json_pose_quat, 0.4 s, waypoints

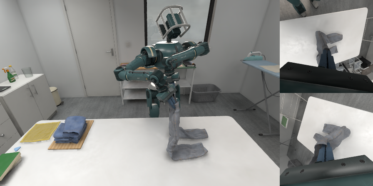R 530 -286 351, 27 43 -86, 27 -89 -36, 2. L 362 -168 353, 20 18 -96, 72 64 27, 2. Base. Camera 1083 -731 803, -82 34 -46, 40 91 -4
{"right": {"position": [0.530, -0.286, 0.351], "rotation": [0.204, -0.960, -0.107, -0.162], "gripper": 0.002}, "left": {"position": [0.362, -0.168, 0.353], "rotation": [0.054, 0.404, 0.905, 0.123], "gripper": 0.002}, "base": [0.000, 0.000, 0.000]}

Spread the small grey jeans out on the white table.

{"right": {"position": [0.530, -0.287, 0.352], "rotation": [0.203, -0.960, -0.105, -0.162], "gripper": 0.001}, "left": {"position": [0.361, -0.169, 0.353], "rotation": [0.053, 0.404, 0.905, 0.124], "gripper": 0.000}, "base": [-0.015, -0.032, 0.000]}
